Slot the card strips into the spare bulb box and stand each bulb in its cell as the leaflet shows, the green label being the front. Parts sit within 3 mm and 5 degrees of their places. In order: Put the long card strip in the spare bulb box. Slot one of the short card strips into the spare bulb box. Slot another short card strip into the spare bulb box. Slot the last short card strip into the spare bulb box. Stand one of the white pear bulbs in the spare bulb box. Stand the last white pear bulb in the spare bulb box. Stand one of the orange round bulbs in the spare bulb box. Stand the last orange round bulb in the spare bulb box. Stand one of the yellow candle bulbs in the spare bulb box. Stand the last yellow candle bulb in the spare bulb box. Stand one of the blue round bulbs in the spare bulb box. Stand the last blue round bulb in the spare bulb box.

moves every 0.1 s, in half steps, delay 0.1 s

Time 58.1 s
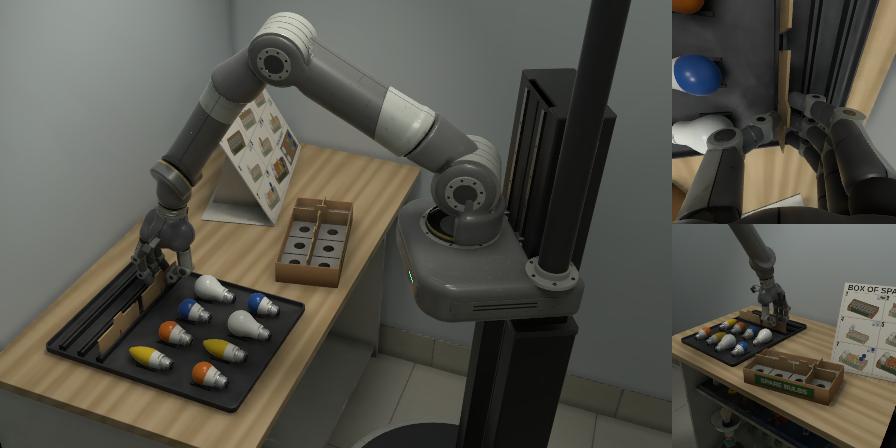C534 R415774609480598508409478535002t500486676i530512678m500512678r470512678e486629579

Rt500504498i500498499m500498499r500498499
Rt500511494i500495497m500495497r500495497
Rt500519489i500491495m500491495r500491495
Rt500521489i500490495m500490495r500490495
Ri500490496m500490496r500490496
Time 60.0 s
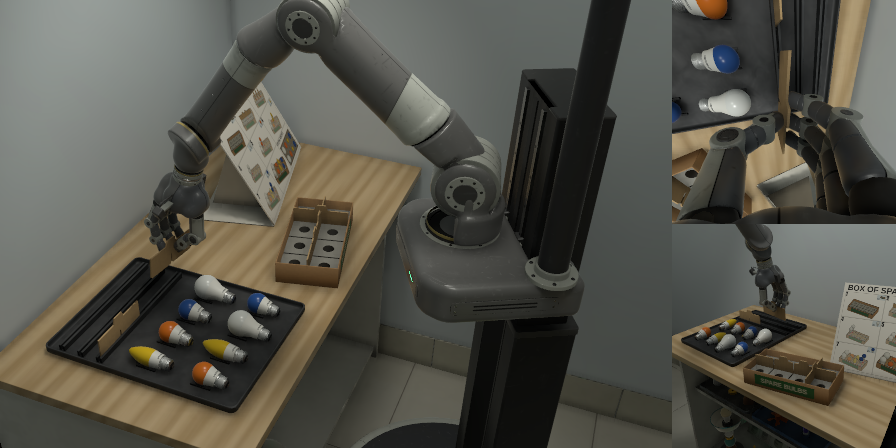C534 R428751615475596511419473551000t500489675i530510677m500510677r470510677e502609577

R589466547496538510500
R589470550495538508500
R591474551494536506500
R591478551495536504500
R591482551495538504500
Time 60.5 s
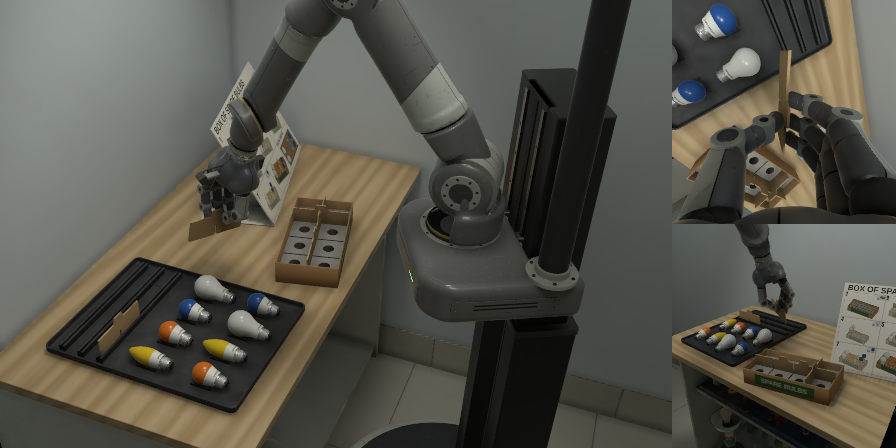C534 R453743629472595516445470578000t500489675i530510677m500510677r470510677e519598582

R593486552493538503500
R591492554493538500500
R590500553492538497500
R591508551493538496500
R591516551493540496500
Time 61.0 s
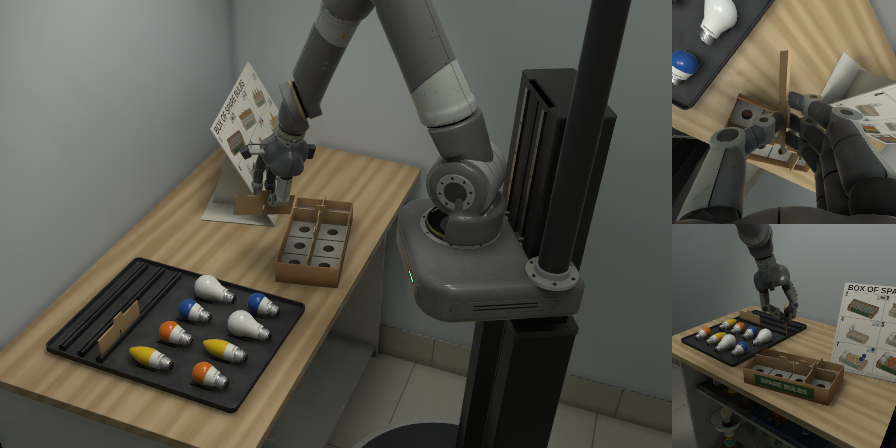C534 R479742643478596519478476594000t500489675i530510677m500510677r470510677e528594586

R586524551494540494500
R581534547494540491500
R571536541494536491500
R554530530497526493500
R535522520498518496500
